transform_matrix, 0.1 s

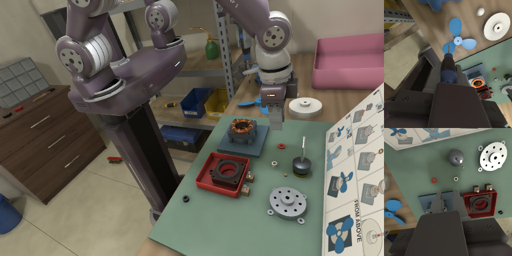R 515 -85 151, 4 1 -100, -1 -100 -1, 24. L 352 243 256, 0 0 -100, 77 -63 0, 29. Base. Camera 584 -545 497, -49 66 -57, 87 43 -24
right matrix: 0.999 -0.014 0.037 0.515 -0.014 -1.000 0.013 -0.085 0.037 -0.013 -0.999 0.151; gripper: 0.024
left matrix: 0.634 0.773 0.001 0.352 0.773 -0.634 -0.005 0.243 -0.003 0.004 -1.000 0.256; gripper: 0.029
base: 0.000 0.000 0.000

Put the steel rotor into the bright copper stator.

right matrix: 1.000 -0.014 0.018 0.560 -0.014 -1.000 0.004 -0.109 0.018 -0.005 -1.000 0.160
left matrix: 0.634 0.773 0.000 0.352 0.773 -0.634 -0.004 0.243 -0.003 0.003 -1.000 0.257; gripper: 0.000
